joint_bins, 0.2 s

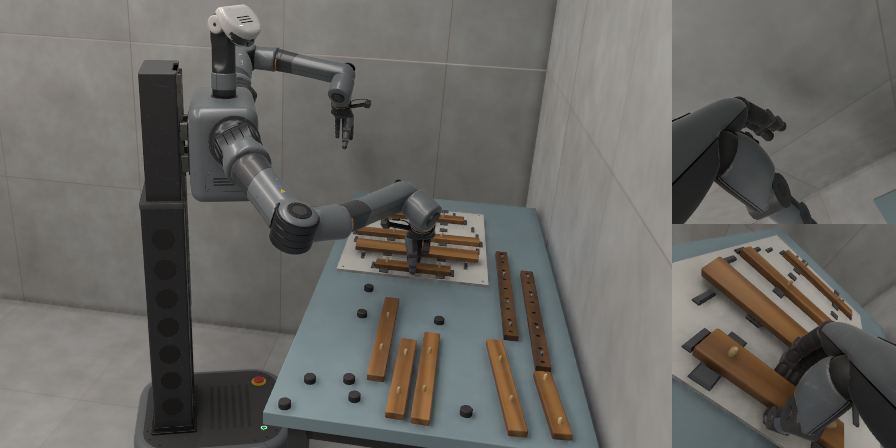R joints 24 68 -31 111 94 -60 -41, 524 -225 25, 2 2 -100, 31 95 3, 35, tips 16 20 124, 26 72 124, 6 71 125, -14 43 57. L joints 75 108 -76 114 -111 88 -80, 461 449 167, 0 0 -100, -26 -97 0, 96, tips 17 13 122, 29 -106 123, 6 -107 125, -18 -107 121. Torso joints 593. Base. Camera 20 -1840 814, 17 91 -38, 99 -16 4

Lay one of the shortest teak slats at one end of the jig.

128 128 128 128 128 128 128 106 128 127 128 128 128 128 128 129 128 128 128 128 128 128 128 128 128 128 128 255 128 128 128 128 128 128 128 128 128 128 128 128 128 128 128 128
